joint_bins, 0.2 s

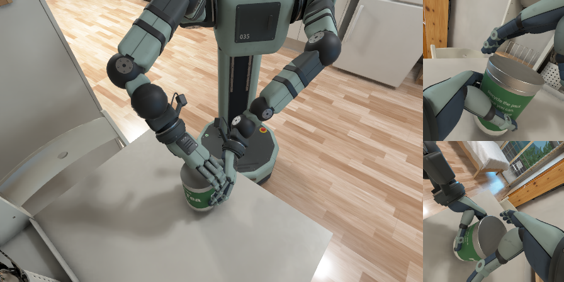R joints 122 1 -37 68 -67 -15 -20, 606 -235 902, -1 0 -100, 66 75 -1, 81, tips 13 -31 89, 18 110 90, 3 111 91, -11 111 88. L joints 91 -13 53 63 4 37 24, 618 -227 837, 30 -88 -38, -95 -33 1, 81, tips 12 13 102, 18 -91 103, 3 -87 105, -10 -84 102. Torso joints 629. Camera 912 -220 1372, -64 4 -77, 10 99 -3

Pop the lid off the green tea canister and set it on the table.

128 128 128 128 128 128 128 255 128 128 128 128 128 128 128 128 128 128 128 128 128 128 128 128 128 128 128 234 128 116 130 128 136 130 128 129 129 128 128 129 128
